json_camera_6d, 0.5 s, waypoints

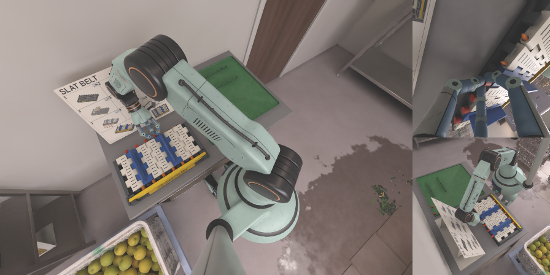R -270 -20 706, 29 72 63, 49 46 -74, 5, tips 0 -2 143, 13 7 146, -14 7 146. Base. Head -34 68. Camera 1481, 0 -38 -92
{"arm": {"position": [-0.270, -0.020, 0.706], "rotation": [0.823, -0.526, 0.212, 0.485, 0.459, -0.744], "gripper": 0.005, "thumb": [0.000, -0.002, 0.143], "index": [0.013, 0.007, 0.146], "middle": [-0.014, 0.007, 0.146]}, "base": [0.000, 0.000, 0.000], "head": [-0.588, 1.181]}

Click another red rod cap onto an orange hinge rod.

{"arm": {"position": [-0.267, -0.016, 0.704], "rotation": [0.823, -0.526, 0.213, 0.486, 0.460, -0.743], "gripper": 0.000, "thumb": [0.000, 0.002, 0.141], "index": [0.001, 0.000, 0.139], "middle": [0.000, 0.001, 0.140]}, "base": [0.000, 0.000, 0.000], "head": [-0.586, 1.180]}
